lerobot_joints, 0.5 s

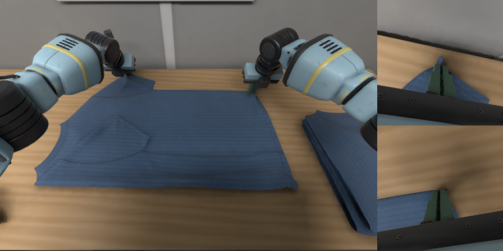R joints 106 25 -75 57 67 -77 32, 714 -235 818, 27 1 -96, -1 -100 -1, 4. L joints 109 15 -83 32 67 -49 22, 818 247 824, 59 0 -81, -1 -100 -1, 3. Torso joints 363. Base. Head 0 52. Camera 205 1 1257, 62 0 -79, 0 -100 0
{"right_j1.pos": 105.9, "right_j2.pos": 25.1, "right_j3.pos": -74.7, "right_j4.pos": 57.3, "right_j5.pos": 66.5, "right_j6.pos": -76.8, "right_j7.pos": 31.6, "right_grip.pos": 3, "left_j1.pos": 109.2, "left_j2.pos": 14.9, "left_j3.pos": -82.8, "left_j4.pos": 32.4, "left_j5.pos": 67.2, "left_j6.pos": -49.2, "left_j7.pos": 22.4, "left_grip.pos": 3, "t1.pos": 362.6, "forward.pos": 0.0, "left.pos": 0.0, "turn_left.pos": 0.0, "pan.pos": -0.1, "tilt.pos": 52.0}

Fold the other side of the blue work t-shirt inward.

{"right_j1.pos": 105.7, "right_j2.pos": 32.6, "right_j3.pos": -76.3, "right_j4.pos": 73.0, "right_j5.pos": 62.9, "right_j6.pos": -74.7, "right_j7.pos": 40.8, "right_grip.pos": 2, "left_j1.pos": 112.7, "left_j2.pos": 29.5, "left_j3.pos": -85.8, "left_j4.pos": 62.8, "left_j5.pos": 60.1, "left_j6.pos": -56.3, "left_j7.pos": 40.4, "left_grip.pos": 2, "t1.pos": 363.9, "forward.pos": 0.0, "left.pos": -0.1, "turn_left.pos": 0.0, "pan.pos": -0.1, "tilt.pos": 52.0}
